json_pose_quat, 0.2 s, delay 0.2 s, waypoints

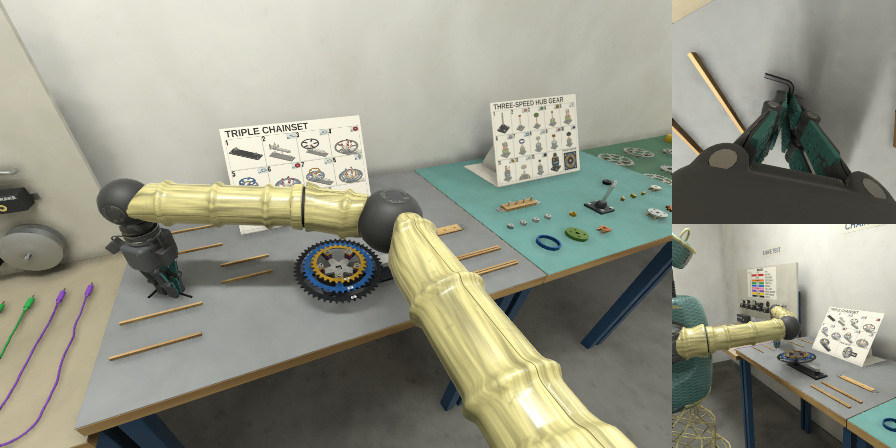R 573 413 867, 1 0 -100, 97 -26 1, 6. Base. Camera 137 5 1382, 81 5 -59, 6 -100 0
{"arm": {"position": [0.573, 0.413, 0.867], "rotation": [0.004, 0.793, 0.609, 0.002], "gripper": 0.006}, "base": [0.000, 0.000, 0.000]}

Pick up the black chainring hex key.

{"arm": {"position": [0.575, 0.413, 0.863], "rotation": [0.008, 0.795, 0.607, 0.001], "gripper": 0.003}, "base": [0.000, 0.000, -0.001]}
